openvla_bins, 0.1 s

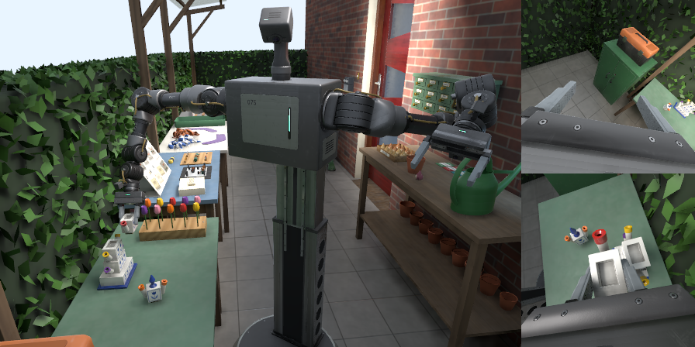R -530 195 1368, 4 96 -26, -100 4 -3, 46. L 406 -6 763, -61 71 -33, -71 -32 62, 110. Base. Camera 890, -2 -94 -35

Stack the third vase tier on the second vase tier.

128 128 128 128 128 128 83 128 128 128 128 128 128 255 128 128 128
